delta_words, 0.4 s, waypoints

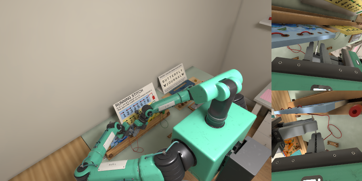R -61 1140 796, -47 79 -40, 59 62 53, 2. L -92 1138 819, 48 79 39, 60 -62 50, 18. Base. Camera 1279, -3 66 75, 100 5 0

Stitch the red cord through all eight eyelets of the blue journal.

R left 8 up 2 away 6 tipnear 1 cw 1 tipright 1 close 2 L left 35 up 40 near 10 tipaway 0 B500500500
